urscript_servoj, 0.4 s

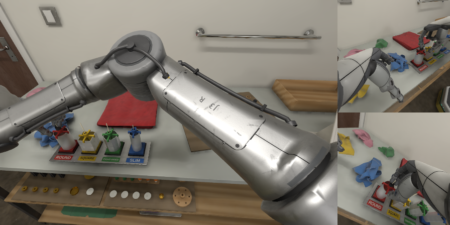R joints 110 -2 -93 75 70 -84 121, 614 274 142, 8 4 -100, 95 -30 7, 27, tips 15 29 134, 26 72 135, 7 72 134, -11 44 71. L joints 42 64 -7 70 103 -92 -14, 638 490 147, -26 -42 -87, -85 53 0, 104, tips 9 10 133, 25 -112 135, 7 -113 135, -11 -113 131. Torso joints 629. Base. Head -15 40. Camera 134 -19 538, 74 -20 -64, -26 -97 0
servoj([1.9119, -0.0334, -1.6272, 1.3003, 1.2256, -1.4620, 2.1135]) # right
rq_move(190) # right
set_thumb([0.015, 0.029, 0.134]) # right
set_index([0.026, 0.072, 0.135]) # right
set_middle([0.007, 0.072, 0.134]) # right
set_ring([-0.011, 0.044, 0.071]) # right
servoj([0.7298, 1.1129, -0.1281, 1.2259, 1.8013, -1.6113, -0.2487]) # left
rq_move(0) # left
set_thumb([0.009, 0.010, 0.133]) # left
set_index([0.025, -0.112, 0.135]) # left
set_middle([0.007, -0.113, 0.135]) # left
set_ring([-0.011, -0.113, 0.131]) # left
set_torso([0.629])
set_base([0.000, 0.000, 0.0000])
set_head([-0.2597, 0.6947])

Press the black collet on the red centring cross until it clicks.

servoj([1.9177, -0.0238, -1.5976, 1.2991, 1.2594, -1.4759, 2.0834]) # right
rq_move(185) # right
set_index([0.025, 0.072, 0.136]) # right
set_middle([0.007, 0.075, 0.137]) # right
servoj([0.7289, 1.1162, -0.1260, 1.2324, 1.8037, -1.6118, -0.2434]) # left
set_torso([0.628])
set_base([0.000, 0.000, 0.0002])
